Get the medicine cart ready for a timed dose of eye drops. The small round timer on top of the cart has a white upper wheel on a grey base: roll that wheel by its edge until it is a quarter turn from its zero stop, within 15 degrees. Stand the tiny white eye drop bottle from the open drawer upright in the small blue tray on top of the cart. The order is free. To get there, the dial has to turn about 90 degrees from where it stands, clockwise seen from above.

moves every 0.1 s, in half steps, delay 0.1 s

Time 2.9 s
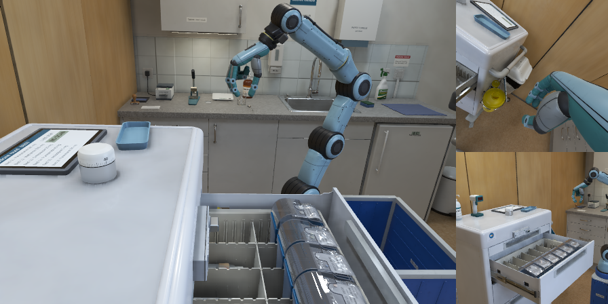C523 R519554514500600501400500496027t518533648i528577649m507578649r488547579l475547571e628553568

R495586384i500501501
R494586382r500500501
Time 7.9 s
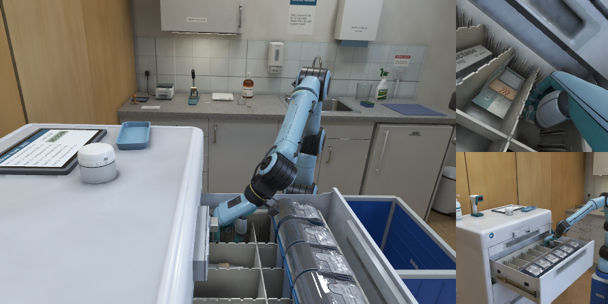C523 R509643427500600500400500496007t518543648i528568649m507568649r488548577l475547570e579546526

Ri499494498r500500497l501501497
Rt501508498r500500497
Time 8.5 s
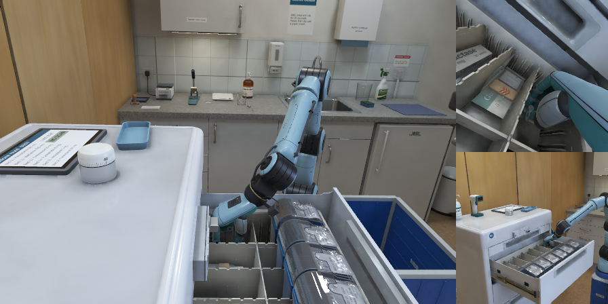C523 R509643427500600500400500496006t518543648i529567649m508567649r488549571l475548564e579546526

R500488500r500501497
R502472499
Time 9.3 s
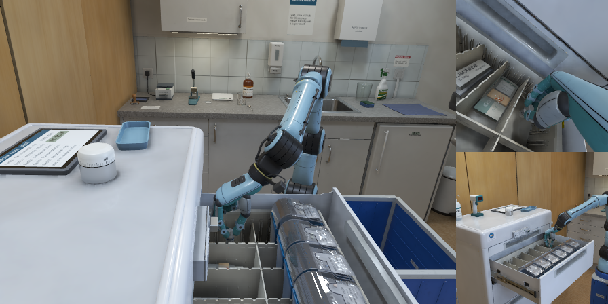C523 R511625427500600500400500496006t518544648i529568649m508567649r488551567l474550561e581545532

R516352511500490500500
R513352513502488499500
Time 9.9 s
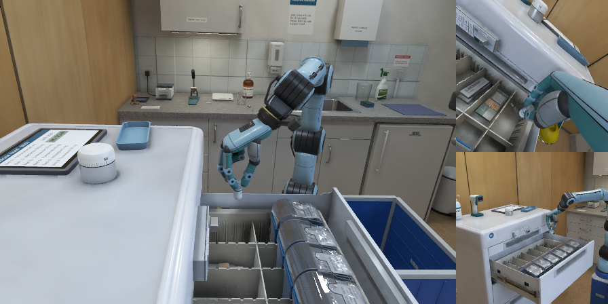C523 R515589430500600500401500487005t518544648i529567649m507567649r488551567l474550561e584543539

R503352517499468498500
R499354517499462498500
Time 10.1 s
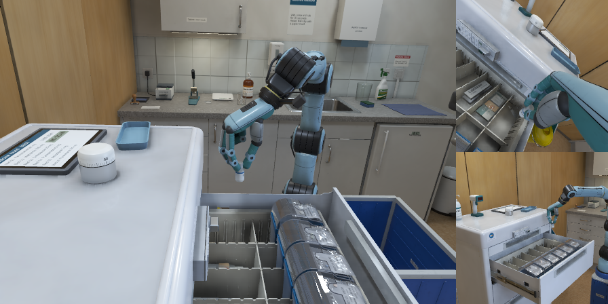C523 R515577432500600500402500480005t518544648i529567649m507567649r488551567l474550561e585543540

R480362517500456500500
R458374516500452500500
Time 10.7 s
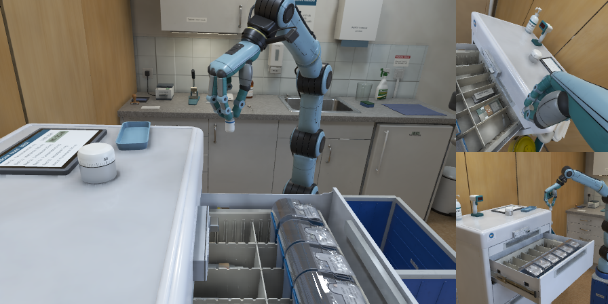C523 R505547435501600500416501446005t518544648i529567649m507567649r488551567l474550561e580543534

R350498504498472501500
R350502504498474501500
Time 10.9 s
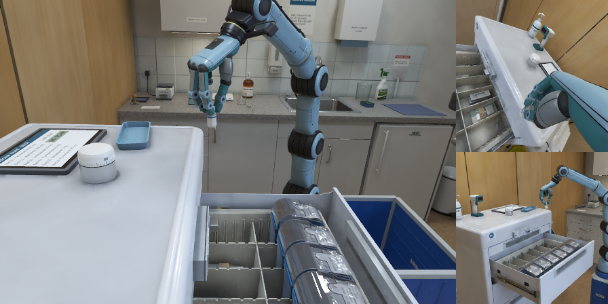C523 R494545436501600500421501438005t518544648i529567649m507567649r488551567l474550561e575544529

R349504503498474501500
R351506501499474503500
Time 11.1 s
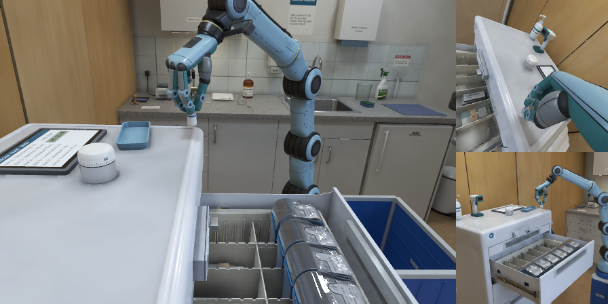C523 R481545436501600500426501432005t518544648i529567649m507567649r488551567l474550561e567545523

R361508502501476502500
R378512504500480500500
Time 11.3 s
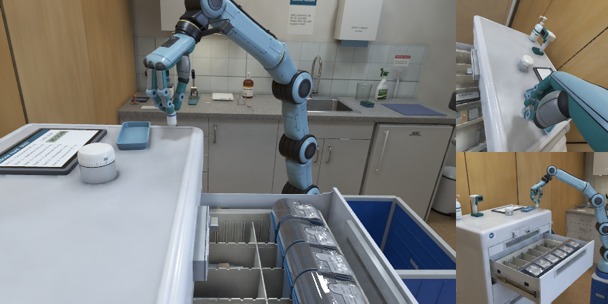C523 R469545436501600500432500427005t518544648i529567649m507567649r488551567l474550561e557548518

R408516502500486500500
R438520502
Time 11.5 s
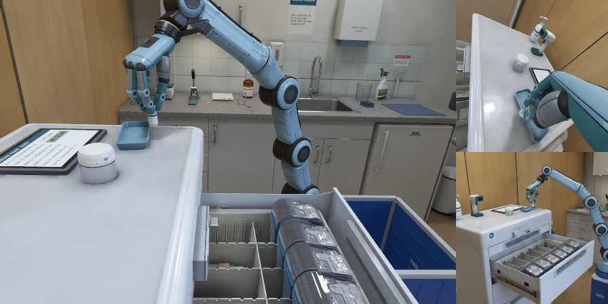C523 R458546436500600500436500423005t518544648i529567649m507567649r488551567l474550561e546552513

R467516499
hold
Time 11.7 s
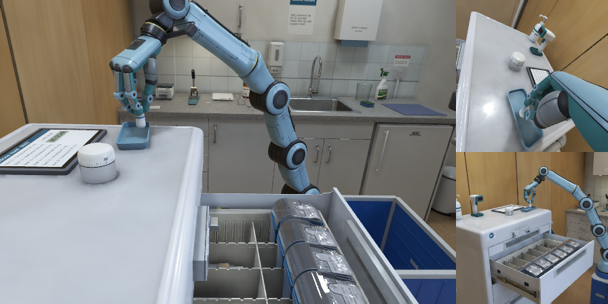C523 R452547436500600500439500421005t518544648i529567649m507567649r488551567l474550561e540555511

hold
hold
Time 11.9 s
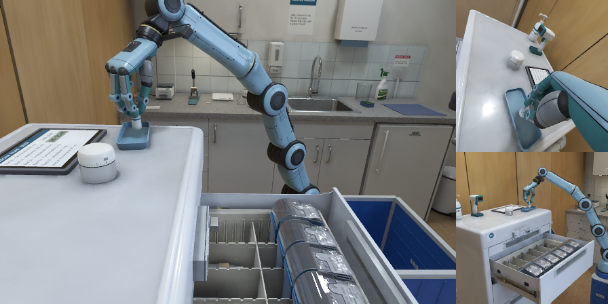C523 R450549437500600500439500421005t518544648i529567649m507567649r488551567l474550561e538556511

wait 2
R502504499
R502510499
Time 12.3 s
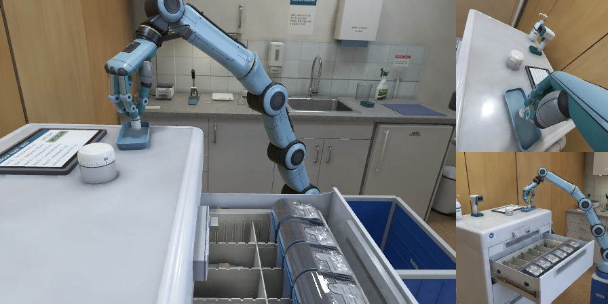C523 R450549436500600500439500421005t518544648i529567649m507567649r488551567l474550561e538556511

R502512499500498500500
R500512500
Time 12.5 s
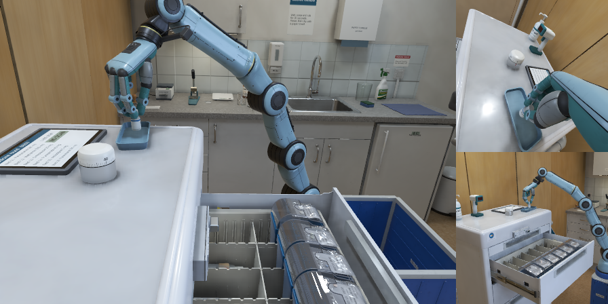C523 R450549436500600500439500421005t518544648i529567649m507567649r488551567l474550561e539556511

R501510502
R500512500
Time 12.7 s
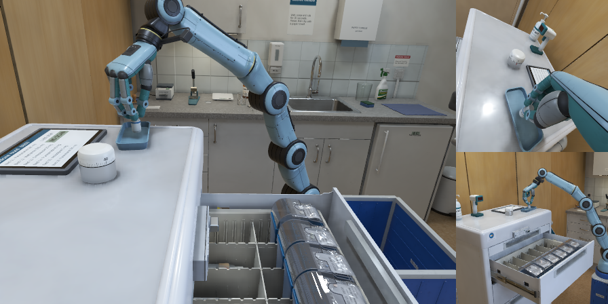C523 R450550436500600500440500420005t518544648i529567649m507567649r488551567l474550561e540555512

R500514500
R502514499
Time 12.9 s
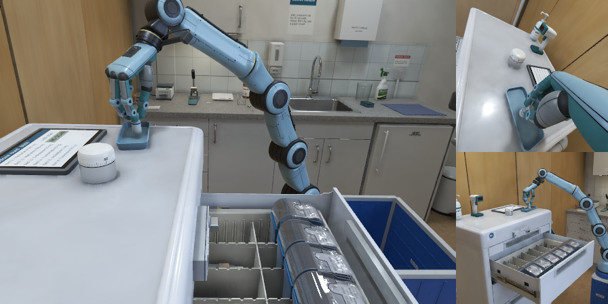C523 R450551436500600500440500420005t518544648i529567649m507567649r488551567l474550561e541555512

R502512499
R502510499
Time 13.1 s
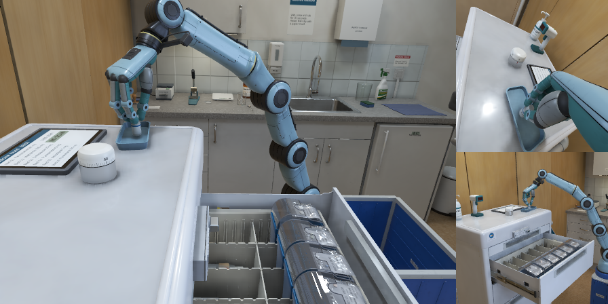C523 R450553436500600500440500420005t518544648i529567649m507567649r488551567l474550561e542554513

R500510500
R500512500
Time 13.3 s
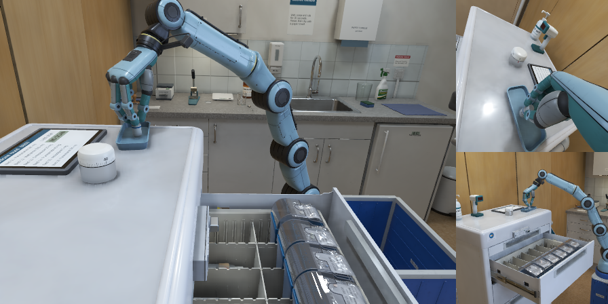C523 R450553436500600500440500420005t518544648i529567649m507567649r488551567l474550561e542554513

R500514500
R500498500
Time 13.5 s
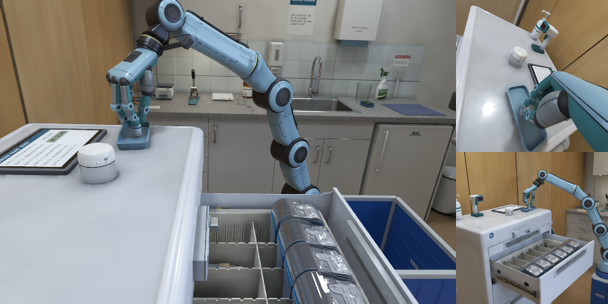C523 R450554436500600500440500420005t518544648i529567649m507567649r488551567l474550561e543553514

hold
hold
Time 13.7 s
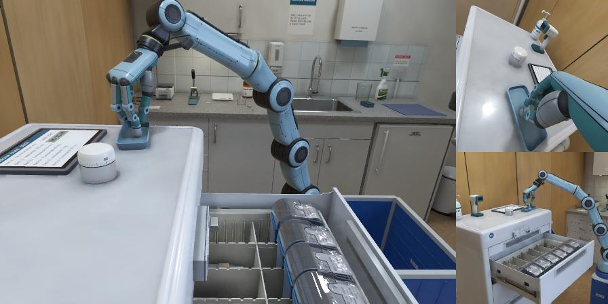C523 R450554436500600500440500420005t518544648i529567649m507567648r488551567l474550561e543553514

hold
hold
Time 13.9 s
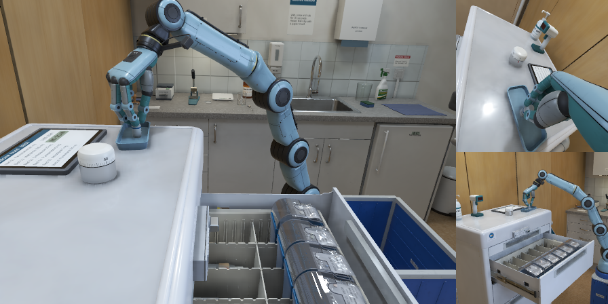C523 R450554436500600500440500420005t518544648i529567649m507567649r488551567l474550561e543554514

hold
R500500500500502500500t500506498i499497499m500497499
Rt500501500i500499500m500499500
R500500500500504500500t500499500i500501500m500501500
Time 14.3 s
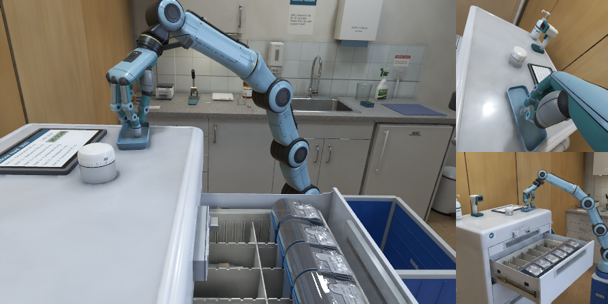C523 R450554436500600500439500421006t518544648i529567649m507567649r488551567l474550561e543554513

R498500501500504500500
R500500500500506500500t500499500i500501500m500501500
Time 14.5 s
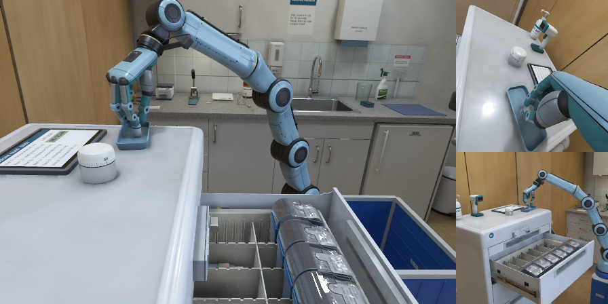C523 R450554436500600500439500421008t518542648i529568649m507568649r488551567l474550561e543553514

R500500500500506500500i500501500m500502500
R500500500500506500500t500496500i500505500m500505500
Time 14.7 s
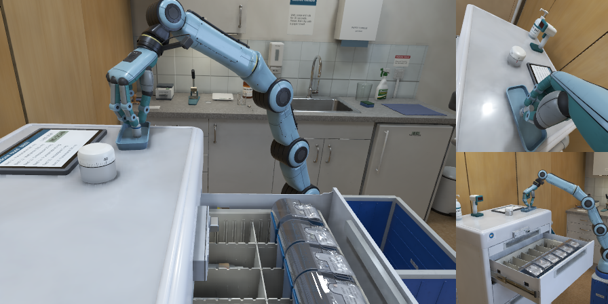C523 R450554436500600500437500422009t518542648i529569649m507568649r488551567l474550561e543553513

R500498500t500492500i500510500m500510500r500497503l501498504
R499486503496504498500t500490500i499511500m500512500r501496505l500498504
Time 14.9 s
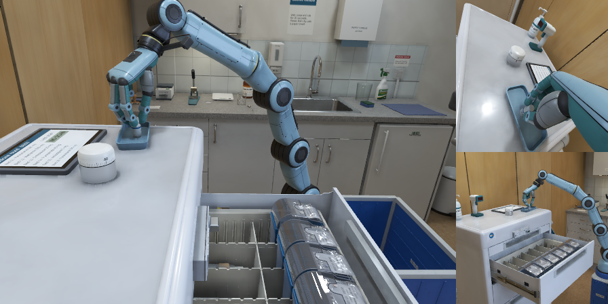C523 R450554436500600500436500423013t518540648i529571649m507571649r488551567l474550561e543553514

R498472501491504494500t500489500i499511500m501513500r500498508l501498507
R497452499484506489500t500489500i499510500m501511500r500499506
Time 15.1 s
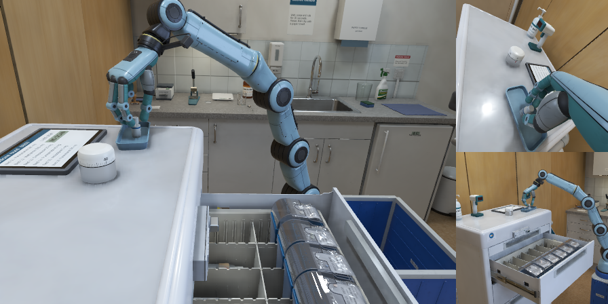C523 R450553436501600499435500424027t518534648i529579649m507579649r488548570l474548564e543553513

R496442486476506484500t500489500i500511500m501510500r500499504
R494452459470506478500t500488500i500511500m500510500r500500502l500500502
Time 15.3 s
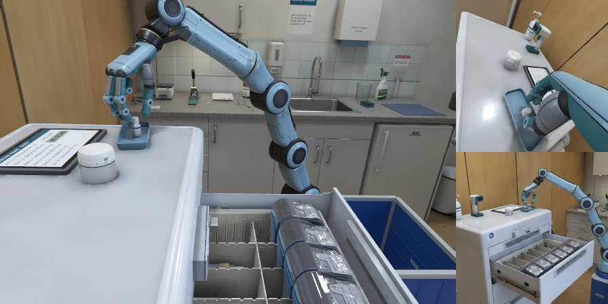C523 R450549436504600494434498425041t518527648i528585649m508586649r488548575l474547568e541554513

R491470431466506474500t500488500i500511500m500510500r500500503l500500502
R486490408462508472500t500488500i500511500m500511500
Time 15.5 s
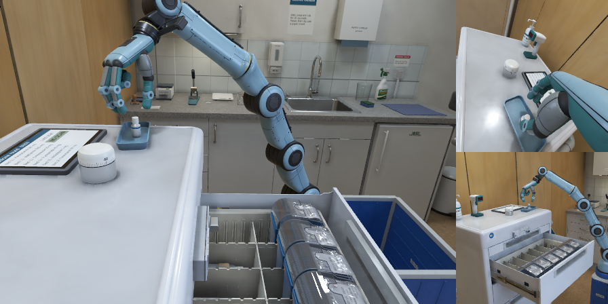C523 R450544432510598485432496426054t518520648i528592649m508592649r488547576l474547569e535557511

R485500394460508473500t500490500i500510500m500510500r500500502l501500502
R486504389459510471500
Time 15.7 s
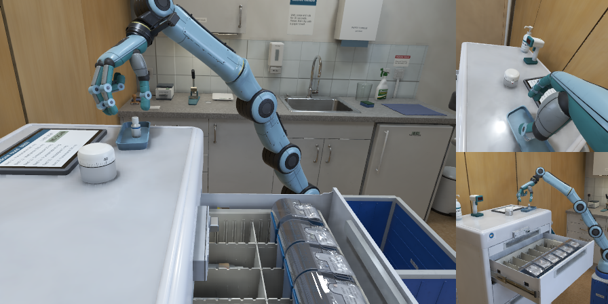C523 R449543424517595475430493428068t518513649i528599649m508599649r488548578l474547570e530561507

R487506386459508471500m500503500l501499501
R487506386459510471500
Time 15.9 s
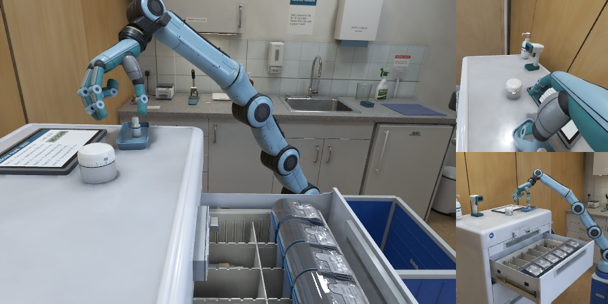C523 R448544414523590464428491431077t518509649i528603649m508604649r488548578l475547571e526564504

R487506386459510471500
R486508389459510471500
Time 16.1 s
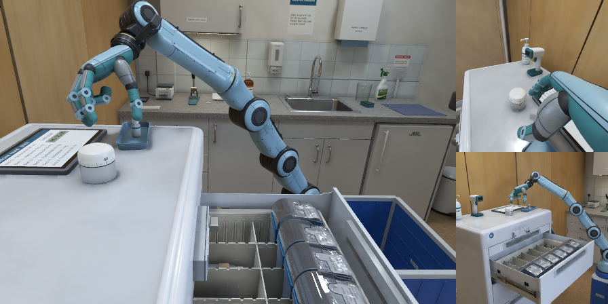C523 R448544404529584454426489434077t518508648i528603649m508604649r488548578l475546571e524567501

R488508395462508472500
R490506415468508478500
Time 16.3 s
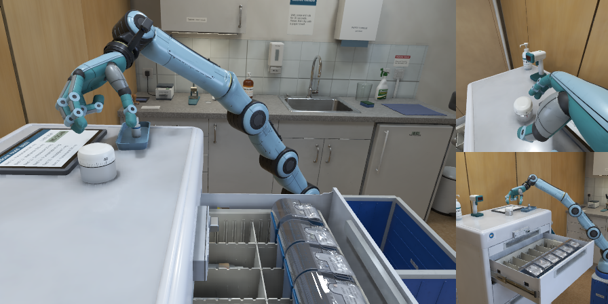C523 R447544395534576444423488437077t518508648i528603649m508604649r488548578l475546571e522569499

R492506437476506484500
R496502463485504490500
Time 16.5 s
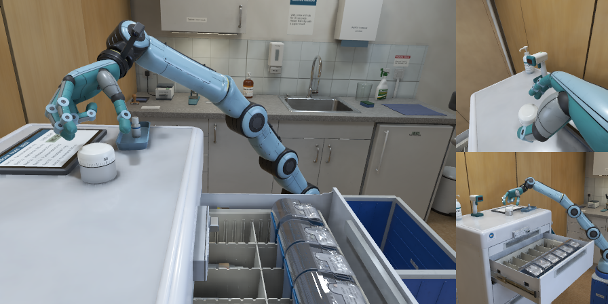C523 R446545387538568437421488439077t518508648i528603649m508604649r488548578l475546571e521570497

hold
hold
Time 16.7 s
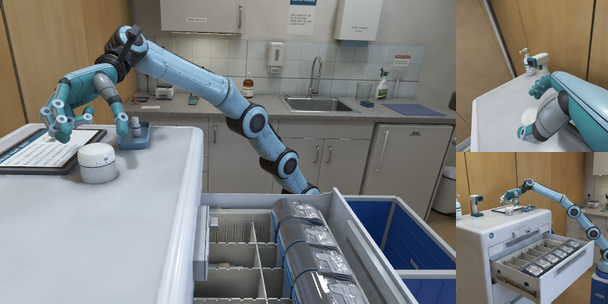C523 R446544384539565434420488441077t518508648i528603649m508604649r488548578l475546571e522571496

hold
hold
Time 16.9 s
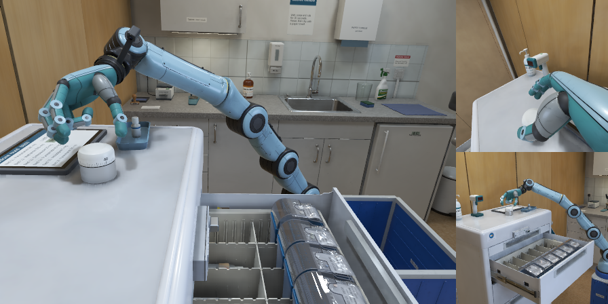C523 R446544384539564434420488441077t518508648i528603649m508604649r488548578l475546571e522571496

hold
R500510500502500499500t500502500i500497500m500497500
R500522500t500503500i500496500m500496500
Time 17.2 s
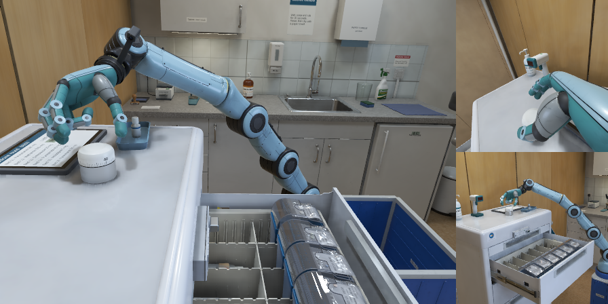C523 R446544384539564434420488441077t518508648i528603649m508604649r488548578l475546571e522570496

R500536500504500495500
R500542500504500495500i500499500m500499500
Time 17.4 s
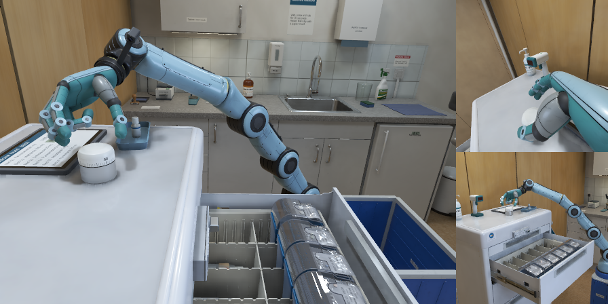C523 R446546384539564434420488441074t518509648i528601649m508601649r488548578l475546571e522570496

R500540500504500495500t500506500i500497500m500497500r500501498l500501498
R500538500504500495500t500501500i500499500m500499500r500501500l500501500
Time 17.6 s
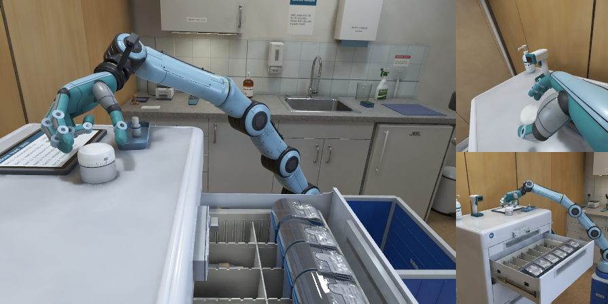C523 R446549384540564435420490441071t518511648i528600649m508600649r488548578l475546571e524569497

R501526502t500501500i500498500m500498500
Rt500498500i500501500m500501500r500500501l500500501
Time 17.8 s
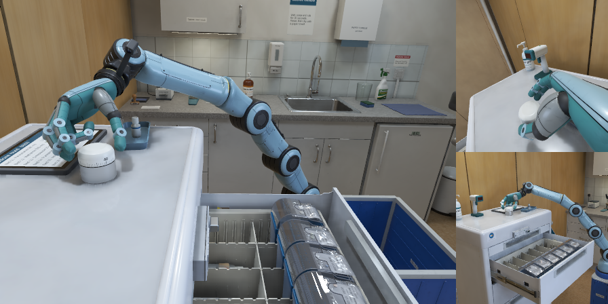C523 R446552384541564435420492441067t518514649i528598649m508599649r488548577l475547570e525568498

hold
R500500500l500499500
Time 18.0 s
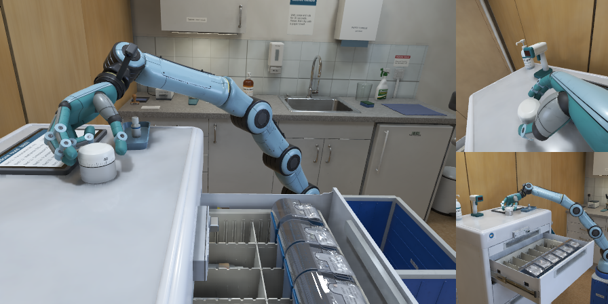C523 R446554384542564436420493441068t518513648i528598649m508599649r488548578l475547571e525567498

hold
hold
hold
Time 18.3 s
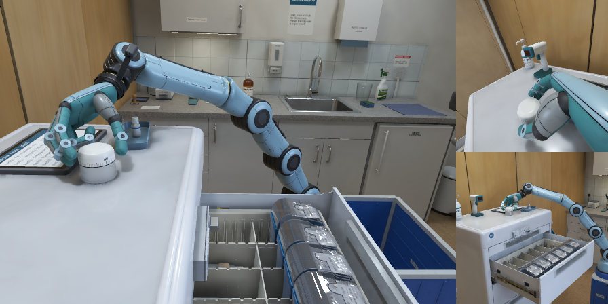C523 R446554384542564436420493441069t518512648i528599649m508599649r488548578l474546571e525567498

Rt500501500i500498500m500498500
Rt500504500i500495500m500495500
Rt500508500i500492500m500491500
Rt500510500i500490500m500490500
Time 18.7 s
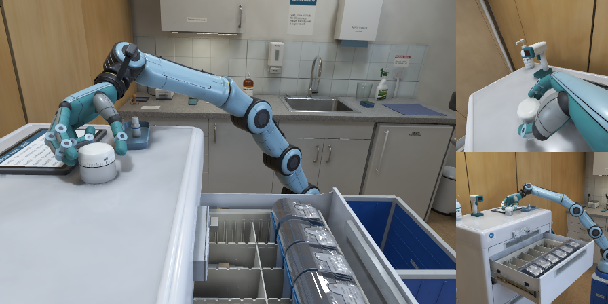C523 R446554384542564436420493441064t518514649i528596649m508596649r488548578l474546571e525567498

Rt500510499i500494500m500494500
Rt500500499i500499500m500499500
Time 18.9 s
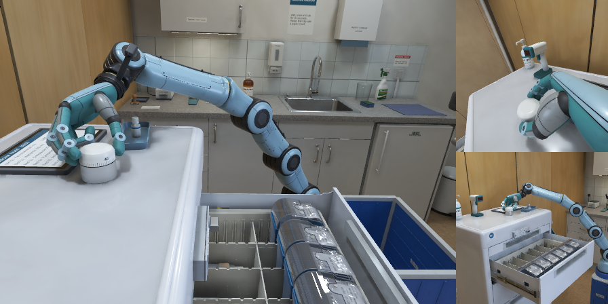C523 R446554384542564436420493441057t518517649i528591649m508592650r488548578l474546571e525567498

R500506500t501512498i499495499m500494498r500500498l501501499
R500512500t502525495i499489498m499488496r500500496l501501497
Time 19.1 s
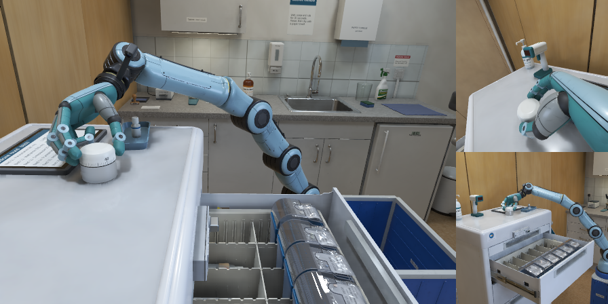C523 R446554384542564436420493441057t518517648i528591649m508593650r488548578l474546571e525567498

R500516500t503535492i498484497m499484495
R500520500r500500496l501500497
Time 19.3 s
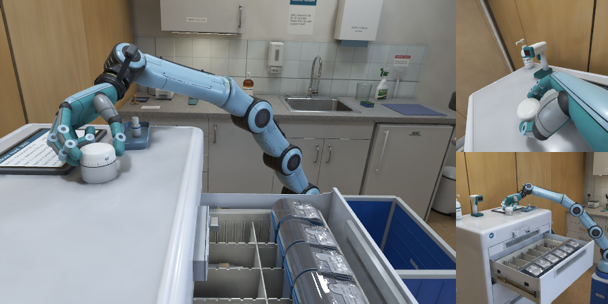C523 R446554384542564436420493441055t519519648i529591649m508592649r488548576l475547569e525567499

R500522500t502534492i498482496m500482495r500500497l501501497
R499522498t501533492r500500497
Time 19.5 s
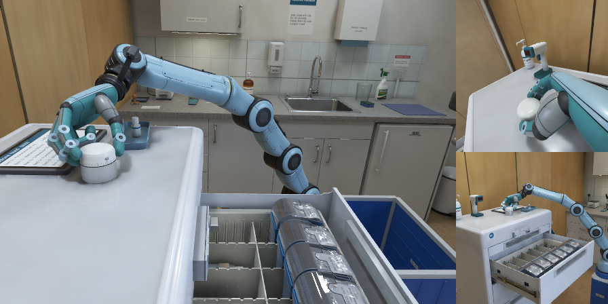C523 R446555384541564435420492441054t520520648i529591649m507592649r488548574l475547567e526567499

R499524498t500533492r500501497l500500497
Rr500501497l500500497
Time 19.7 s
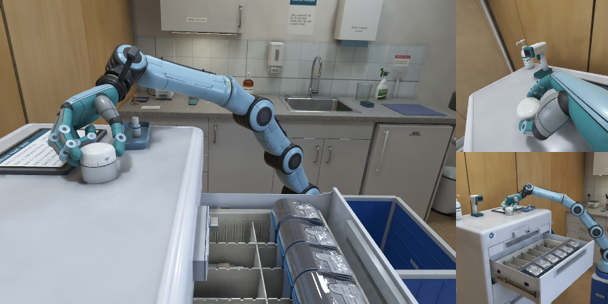C523 R446555384541564435420491441054t521520648i530591649m509592649r488548572l475548565e527566500

hold
R498524497t500533492i497481497r499501497l500501497
